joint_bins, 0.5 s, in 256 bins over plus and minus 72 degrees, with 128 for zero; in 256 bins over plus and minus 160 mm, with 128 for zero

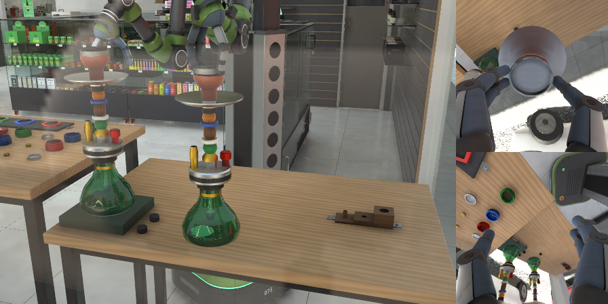R joints -12 4 135 -4 -98 -161, 466 -122 1063, 2 17 -98, -100 9 0, 126, tips 0 -72 145, 12 71 146, -12 71 147. L joints 32 44 85 -33 -102 -139, 573 599 1134, -1 -1 -100, 3 100 -1, 68, tips 0 42 145, 12 -43 147, -12 -43 147. Torso joints 677. Base. Camera 1227 1457 1277, -61 -73 -31, -77 64 0

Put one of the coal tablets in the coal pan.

128 128 128 128 128 128 255 128 128 128 128 128 128 128 128 128 128 131 129 128 125 126 166 128 134 128 128 124 128 128 125 128 128 128 128 128
